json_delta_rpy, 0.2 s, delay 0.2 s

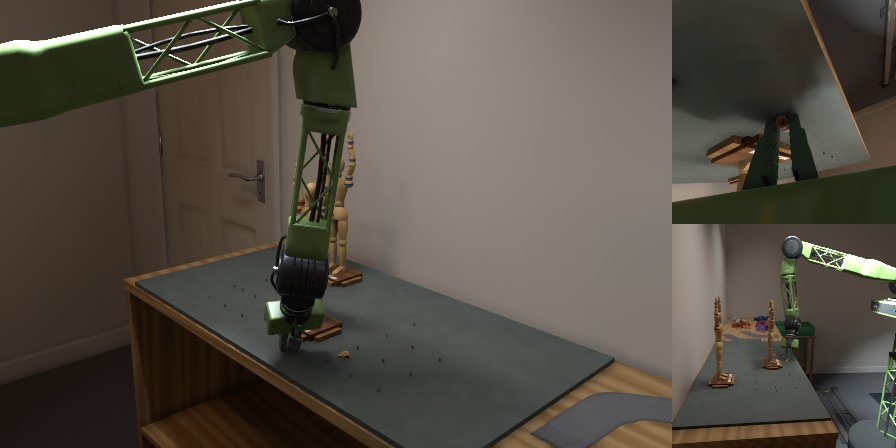R 728 -54 855, 19 45 -87, -92 39 0, 14. Base. Camera -25 -1043 1487, 64 72 -28, 75 -67 1

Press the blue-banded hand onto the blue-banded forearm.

{"arm": {"position": {"x": 0.1, "y": 1.5, "z": 11.7}, "rotation": {"roll": 1.0, "pitch": 0.2, "yaw": 4.0}, "grip": 0.00}}
